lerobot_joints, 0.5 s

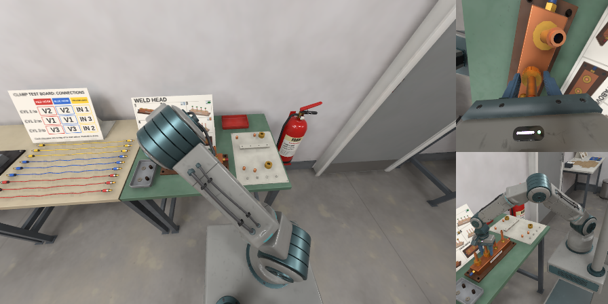R joints -62 43 -36 93 30 53 83, 496 339 70, 1 0 -100, 92 39 1, 46. Torso joints 497. Base. Head -2 50. Camera 1 147 678, 65 -3 -76, -4 -100 0
{"j1.pos": -62.3, "j2.pos": 43.3, "j3.pos": -35.6, "j4.pos": 93.4, "j5.pos": 29.5, "j6.pos": 52.7, "j7.pos": 83.1, "grip.pos": 42, "t1.pos": 496.9, "forward.pos": 0.0, "left.pos": 0.0, "turn_left.pos": 0.0, "pan.pos": -2.4, "tilt.pos": 49.6}

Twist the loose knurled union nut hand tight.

{"j1.pos": -65.4, "j2.pos": 45.1, "j3.pos": -40.6, "j4.pos": 93.1, "j5.pos": 33.7, "j6.pos": 54.6, "j7.pos": 103.8, "grip.pos": 0, "t1.pos": 496.9, "forward.pos": 0.1, "left.pos": 0.0, "turn_left.pos": 0.0, "pan.pos": -2.3, "tilt.pos": 49.6}
